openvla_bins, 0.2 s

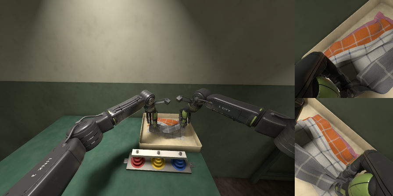R 215 160 608, -10 98 18, -10 -19 98, 0, tips 18 42 125, 22 54 127, 7 53 127, -12 47 122, -28 49 110. L 48 170 631, 7 98 18, -20 19 -96, 0, tips 17 -33 124, 21 -48 125, 5 -46 125, -12 -47 122, -27 -49 109. Base. Camera 1308, 0 -90 -44

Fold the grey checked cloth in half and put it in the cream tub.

128 120 138 137 128 127 0 128 128 128 128 128 128 128 128 128 128 128 128 128 128 128 129 122 137 135 128 128 0 128 128 128 128 128 128 128 128 128 128 128 128 128 128 128 128 128 128
